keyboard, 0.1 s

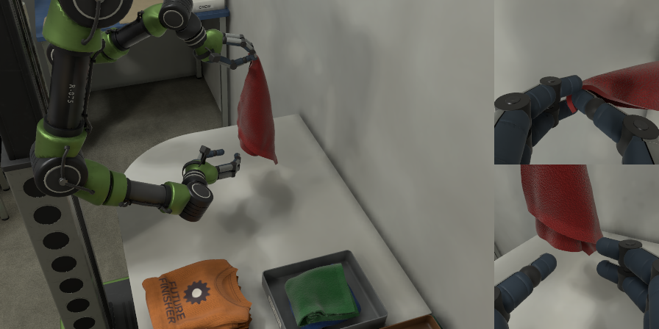R -50 955 1145, 59 18 79, 80 0 -60, 35, tips 0 -27 145, 12 25 147, -12 25 147. L 13 714 1274, 93 34 16, -34 94 -6, 0, tips 0 2 145, 12 -4 146, -12 -5 146. Base. Camera 1152, 0 65 76, 100 0 0

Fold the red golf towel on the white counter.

-
